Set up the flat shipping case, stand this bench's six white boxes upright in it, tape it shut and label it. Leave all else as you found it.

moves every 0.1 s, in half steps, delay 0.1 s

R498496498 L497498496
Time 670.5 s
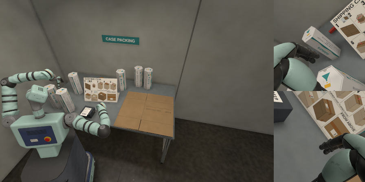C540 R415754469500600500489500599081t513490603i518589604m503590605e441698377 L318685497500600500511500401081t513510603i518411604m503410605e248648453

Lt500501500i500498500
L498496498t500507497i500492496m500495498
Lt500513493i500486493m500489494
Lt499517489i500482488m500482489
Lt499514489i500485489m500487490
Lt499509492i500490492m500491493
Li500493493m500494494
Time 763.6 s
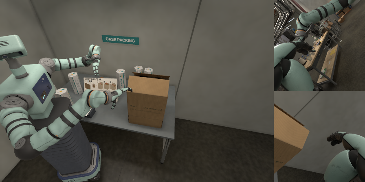C540 R479626381532591527569458559081t512469589i517610590m504611590e396618310 L430623441511591459476542587081t513531589i518390590m503390591e382636522

hold
hold
R498498500 L498500500
R496506501e503516504 L496508501e499504504
R496520501e505534503 L496520501e498510509
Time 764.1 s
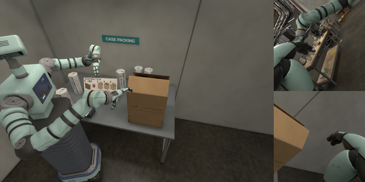C540 R479626381532591527569458559081t512469589i517610590m504611590e397619310 L430624440511591459476543587081t513531589i518390590m503390591e381637523

R496534503e505548505 L496534503e499524508
R498542502e505554503 L498542502e499534506
R498550500e504554501 L498550500e499540506
R498546500e504550501 L498544500e499540506
R498536500e507546503 L496536503e503536504
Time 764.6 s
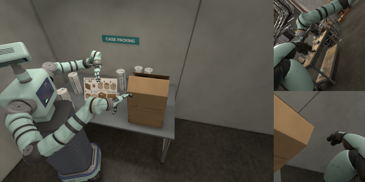C540 R479640381532591527569458559081t512469589i517610590m504611590e397633310 L430637441511591459476542587081t513531589i518390590m503390591e381646525

R496532501e507542503 L496532501e505532503
R496538501e506544501 L496538501e505538503
R496538501e507546503 L498538500e505540503
R498534502e507544503 L498534502e505536503
R498532502e506540501 L498532502e505534505
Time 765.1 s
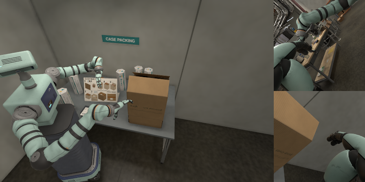C540 R479651381532591527569458559081t512469589i517610590m504611590e398645310 L430648441511591459476542587081t513531589i518390590m503390591e382656526

R496536501e506544501 L496538501e505538505
R496536501e506544501 L496536499e505536505
R496530501e506540501 L496530501e505532505
R496522501e508534501 L494524501e507526505
R494510501e508526501 Le507516505
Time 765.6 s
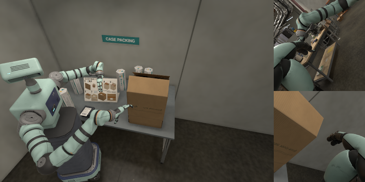C540 R479660381532591527569458559081t512469589i517610590m504611590e399656309 L430658441511591459476542587081t513531589i518390590m503390591e383665528

hold
R496494501
hold
hold
hold
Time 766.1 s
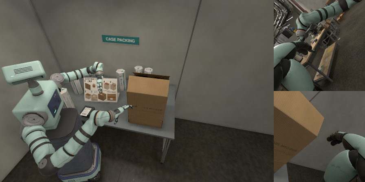C540 R479660381532591527569458559081t512469589i517610590m504611590e399657309 L430658441511591459476542587081t513531589i518390590m503390591e383665529

Le506520489
L498500500e517548470
Le522568453
Le524570443
Le522564435
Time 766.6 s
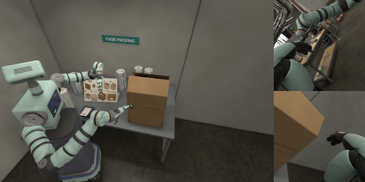C540 R479660381532591527569458559081t512469589i517610590m504611590e399657309 L430658441511590459476543587081t513531589i518390590m503390591e387678520

Le523560429
Le516542442
hold
hold
hold
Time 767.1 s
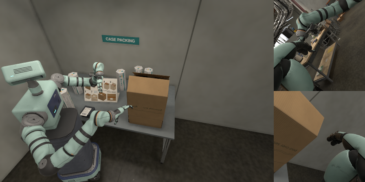C540 R479661381532591527569458559081t512469589i517610590m504611590e399657309 L430658440511590459476543587081t513531589i518390590m503390591e390686509

hold
L494506532499486504500t500498502i500502502m500502502
L491514561500470510500t500493507i500508507m500507507e468518545
L487516572498466513500t500489509i500512509m500511509
L487516572498466513500t500490508i500512509m500512509
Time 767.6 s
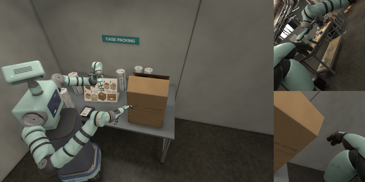C540 R479661381532591527569458559081t512469589i517610590m504611590e399657309 L429661451513591460458541581081t513525594i518396595m503395596e384689517

L488516569498466513500t500493505i500513508m500513508
L488516567500466512500i500512507m500513506e456508547
L488514567501468514500t500496502i500513505m500513504e455506543
L490514567499468514500t500495502i500513503m500512502e453502541
L490516567498466513500t500493503i500510501m500511500e448500540
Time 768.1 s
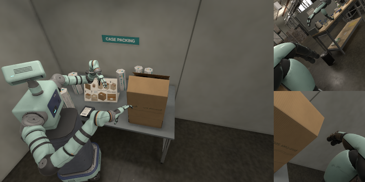C540 R479660381532591527569458559081t512469589i517610590m504611590e399657309 L426666470514592463430535562081t513516601i518416605m503415605e371691531

L488516569500466512500t500493503i500510500m500512500e450500538
L487514570500466512500t500490503i500510500m500511500e452496535
L488516567500466512500t500490502i500505500m500505500e451496533
L490516567500466512500t500492501i500504500m500504500e453494529
L490516565498466513500t500491500e452492527
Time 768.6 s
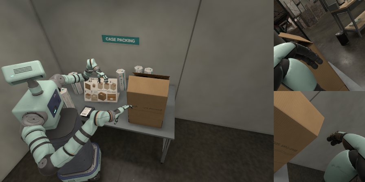C540 R479661382532591527569458559081t512469589i517610590m504611590e400657309 L424671489515593467410526535063t513503604i518428605m503428605e357691541

L488516565498466513500t500491500i500501500m500501500e452490525
L486516566501466514500t500491501i500506500m500503500e455490521
L484516566501466514500t500498500i500501500m500501500e457490518
L484516566500466512500t500498500i500501500
L482518566500466512500t501487499i500506499m500504499
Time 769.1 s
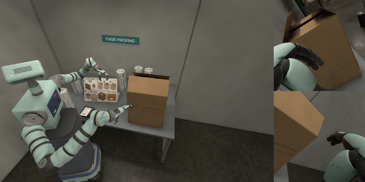C540 R479661382532591527569458559081t512469589i517610590m504611590e400657309 L420676508513595470401515503052t513494605i518431605m503430605e343688547

L481518564500466512500t500499500i500499500m500499500
L480518565500466512500t500500499e461490511
L478518565500466512500t500504500e463490509
L478520565500466512500t500502500i500498500e465490507
L477520563499466514500e467488506
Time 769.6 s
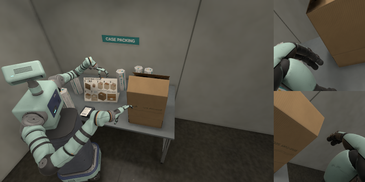C540 R479660382532591527569458559081t512469589i517610590m504611590e400657309 L415682526511596473404503471050t513492604i518430605m503429605e331685550

L473520564499466514500e467486506
L473520562500466512500e469486506
L471522562500466512500e471484505
L471522562501466514500e472484505
L471520562501466514500e478488502
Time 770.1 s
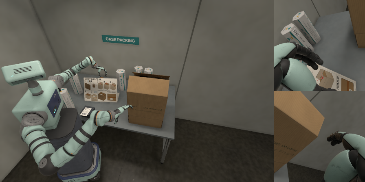C540 R479661382532591527569458559081t512469589i517610590m504611590e400658309 L408689544507596475419491442050t513492604i518430605m503429605e322682551

L471520562500466512500
L469522563500466512500
L469522563501466514500
L471522562501466514500e493484503
L471522562500466512500e492492501
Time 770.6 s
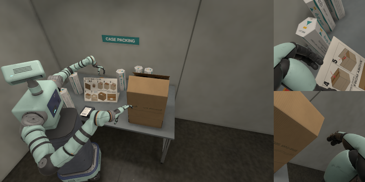C540 R479661382532591527569458559081t512469589i517610590m504611590e400657309 L400696562503597475444481419050t513492604i518430605m503429605e316678552

L471520562500466512500e496486503
L471520562500466512500e496484503
L469522563500466512500e503484504
L469522563501466514500e507486503
L472524556500468512500
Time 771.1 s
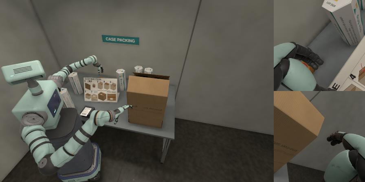C540 R479661382532591527569458559081t512469589i517610590m504611590e400657309 L392703580500597475476475406050t513492604i518430605m503429605e316674553

L474530546500470510500
L480550514501480508500
L488564482503492504500
L494542479
L498510488500500500500
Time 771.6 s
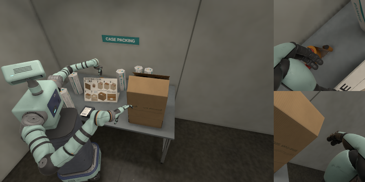C540 R479661382532591527569458559081t512469589i517610590m504611590e400657309 L388715584498597475492475403050t513492604i518430605m503429605e315678552

L499498496
hold
L497500496t500497500i500503500m500503500
L495514487t500495500i500505500m500508500
L496528478500498500500t500495500i500505500m500505500e497524494
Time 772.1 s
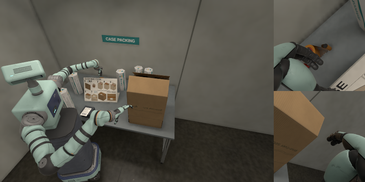C540 R479661382532591527569458559081t512469589i517610590m504611590e400657309 L388717582498597475493475404046t513490604i518432605m503432605e314678552

L497536474t500495500i500505500m500505500
L497534474t500496500i500505500m500505500
L497518484t500496500m500504500
L497504494t500496500i500503500
Lt500493499i500505499m500502499
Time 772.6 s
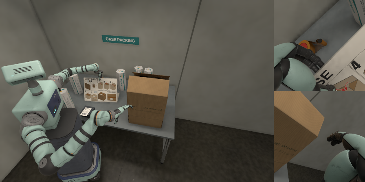C540 R479661382532591527569458559081t512469589i517610590m504611590e400657309 L387724578498597475493475404033t513484605i518439605m503439605e313683550

Lt500499500i500501500m500501500
Lt500495499i500504499m500502499
Lt500501500i500498500m500499500
L499496496
Lm500499501
L500496498
hold
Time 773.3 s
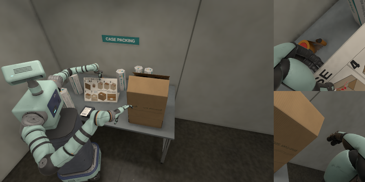C540 R479661382532591527569458559081t512469589i517610590m504611590e400657309 L388724577498597475493474404030t513481604i518439605m503439605e313683550

hold
Lt500498501i500501501m500503500
Lt500496501i500503501m500505500
Li500504500m500506500
Lt500494500i500506500m500506500
Lt500494500i500506500m500506500
Lt500494500i500505500m500506500
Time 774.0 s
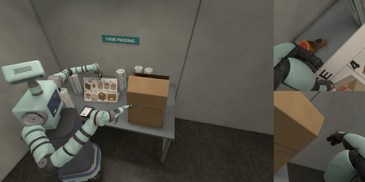C540 R479661382532591527569458559081t512469589i517610590m504611590e400657309 L388724577498597475493474404017t513475605i518445606m503447606e313683550

Lt500494500i500506500m500506500
Lt500494500i500506500m500506500
Lt500494500i500506500m500506500
Lt500494500i500506500m500506500
Lt500494499i500506499m500501499
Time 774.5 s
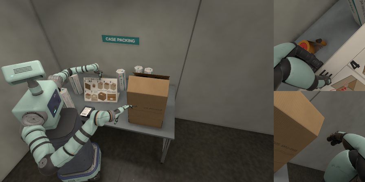C540 R479661382532591527569458559081t512469589i517610590m504611590e400657309 L388724578498597475493474404002t513468605i518453606m503454606e313683550

Lt500492497i500505498m500504498
Lt502481491i499511494m501507495
Lt504471484i498518490m501512493
Lt504470483i498519490m501512493
L502496498
L523496492
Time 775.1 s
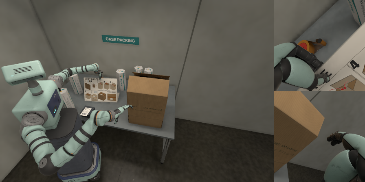C540 R479661382532591527569458559081t512469589i517610590m504611590e400657309 L388725577498597474493474404000t513464604i518455605m504455605e313683550

L544496488i498519490m500513493
L554496486t504472484
L556496483
L556496483
L554496484e559518491
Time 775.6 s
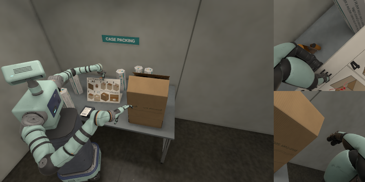C540 R479661382532591527569458559081t512469589i517610590m504611590e400657309 L401725574498597474493474404000t513464604i517455605m505454606e327684551

L554496484
L554496484
L554496484
L556496483
L556496483
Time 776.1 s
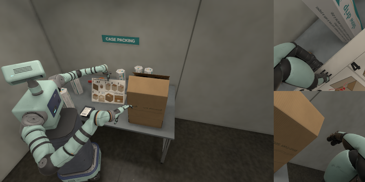C540 R479661382532591527569458559081t512469589i517610590m504611590e400657309 L416725570498597474493474404000t513464604i517455605m505454606e344687547

L550496487
L529496491
L507496497
L498496498
hold
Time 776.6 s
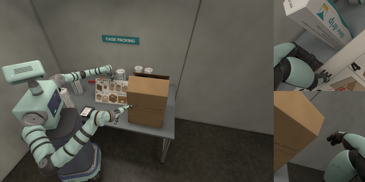C540 R479661382532591527569458559081t512469589i517610590m504611590e399657309 L426725568498597474493474404000t513464604i517455605m505454606e351687545

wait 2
Lt503485494i500510496m499507497
Lt501500500i500501500m500501500
Lt500501500i500499500m500499500
Lt500501500i499498500m501498500
Lt500501499i499498499
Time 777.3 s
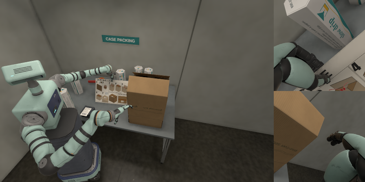C540 R479661382532591527569458559081t512469589i517610590m504611590e400657309 L425725568498597475493474404002t513467604i518453605m505453606e351687545

Lt500502499i500497499m501497499
Lt500510500i500492500m500493499
Lt500515500i500486500m499488499
Lt500518501i500483501m498484500
Lt500515500i500486500m498486500
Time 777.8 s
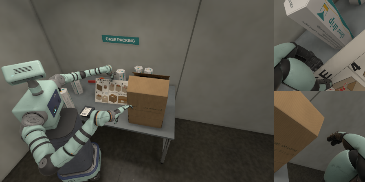C540 R479661382532591527569458559081t512469589i517610590m504611590e400657309 L425725568498597475493475404027t513480604i517440605m505441605e351687545

hold
Lt500505500
hold
hold
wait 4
L500476510502502500500
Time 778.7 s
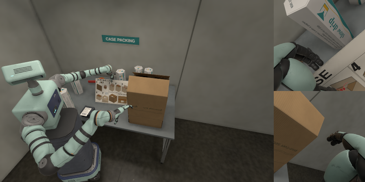C540 R479661382532591527569458559081t512469589i517610590m504611590e400657309 L425725568498597475493475404045t513490605i517432605m504432605e351687545

L502438532502508500500
L497416547500510500500t500505500i500495500m500495500
L483414552502506500500t500510500i500489500m500489500
L465422553506498501500t500515500i500486501m500485500
L447432555508492501500t500517499i500483499m500483500
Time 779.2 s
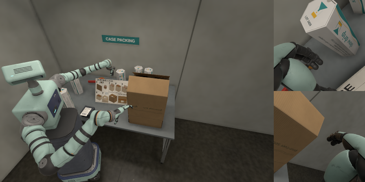C540 R479661382532591527569458559081t512469589i517610590m504611590e400657309 L424707579497597476488476404058t513496605i517425605m504425606e351677548

L435438555510488500500t500516496i500483495m500482496
L429440554510484500500t500517493i500483492m500485495
L429442554511484502500t501517490i500485491m500483490
L429442554511486502500t499517488i500483487m500485490e468468512
L429440554508484501500t499512490m500489492e469472508
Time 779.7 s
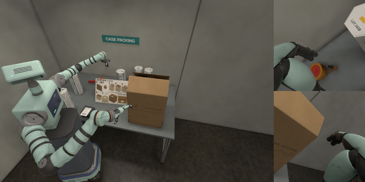C540 R479660382532591527569458559081t512469589i517610590m504611590e400657309 L406691595499599485501485401081t513522597i517401600m504400599e339667553

L429442554508484501500i500493493m500492494
L429442554511484502500t500503497i500496496
L429442554511484502500t501501499
L429442554511484502500
L431440554511486502500
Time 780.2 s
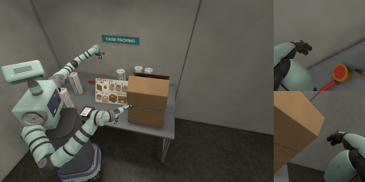C540 R479661382532591527569458559081t512469589i517610590m504611590e400657309 L386676611500600493516493402081t513531589i517390590m503389591e331658554

L430442552511486502500
L428442552513484502500
L445454541510488500500
L475476517
L494492501
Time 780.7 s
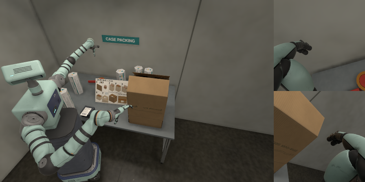C540 R479660382532591527569458559081t512469589i517610590m504611590e400657309 L370663625500600501528501404081t513531589i517390590m503389591e329650553

hold
hold
hold
hold
hold
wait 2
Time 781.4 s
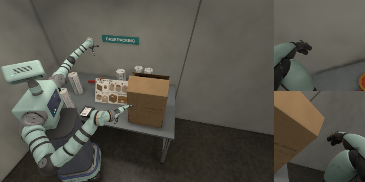C540 R479661382532591527569458559081t512469589i517610590m504611590e400657309 L370662625500600502528502404081t513531589i517390590m503389591e329650553

R500504498e504510501 L499502496e504510501
R500516498e504520501 L499514496e504520501
R500526498e506530499 L499524496e504528501
R500534498e506538499 L499532496500500502500e502536502
R500544498e506546499 L499542496e500542502
R500542498500500500500e506542497 L498542498e496540503
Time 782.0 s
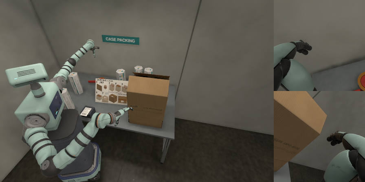C540 R479668382532591527569458559081t512469589i517610590m504611590e401666308 L371670625499600502528502404081t513531589i517390590m503389591e329659554

R497540496e507540497 L496538499e500540502
R497538496e507542497 L497536496e502542502
R498540498e509544496 L499538496e504546501
R500542498500500502500e509546496 L499540496e505550503
R500542498e509546496 L497540496e507552503
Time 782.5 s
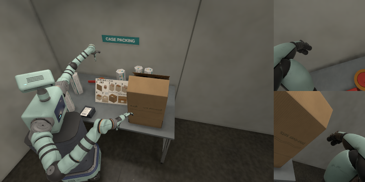C540 R480681382532591527570459559081t512469589i517610590m504611590e402678307 L371682625499600502528502404081t513531589i517390590m503389591e329672554

R500540498e507544497 L497540496e509554502
R498538498e507542497 L497536496e511550502
R497538496e507542495 L497536496e511552502
R497542496e509546494 L497542496500500502500e513560504
R498540498e509546496 L498542498e515560503
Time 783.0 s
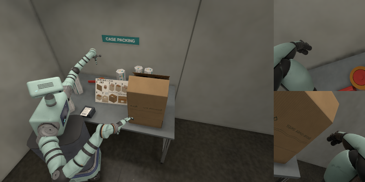C540 R480693382531591527570459559081t512469589i517610590m504611590e404690305 L371694625499600502528502404081t513531589i517390590m503389591e331688555

R500538498e509544496 L498538498e515556503
R498538498e509542496 L497538496e515558503
R496538499e509544494 L497538496e517560503
R496538499e509544496 L497538496e519562505
R497534496e507540497 L495534497e517558505
